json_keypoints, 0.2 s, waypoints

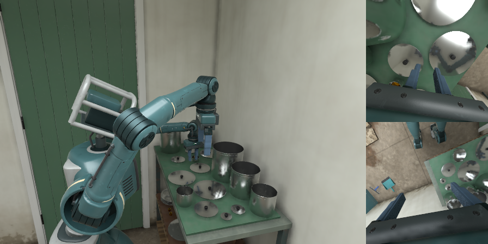R 407 -89 1224, 0 0 -100, 0 100 0, 110. L 449 419 918, 1 1 -100, -94 -34 -2, 32. Base. Camera 257 -815 1536, 10 95 -30, 100 -10 2
{"right": {"points": [406.8, -89.2, 1344.3, 406.7, -154.3, 1224.4, 406.7, -24.3, 1224.3]}, "left": {"points": [446.9, 417.8, 1037.9, 424.0, 409.7, 917.5, 473.0, 427.7, 918.3]}, "base": [0.0, 0.0, 0.000]}

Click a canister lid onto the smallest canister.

{"right": {"points": [406.7, -89.3, 1344.3, 406.6, -154.3, 1224.4, 406.6, -24.3, 1224.3]}, "left": {"points": [445.8, 362.6, 1033.9, 422.7, 353.8, 913.6, 471.6, 371.7, 914.2]}, "base": [-0.1, 0.0, 0.000]}
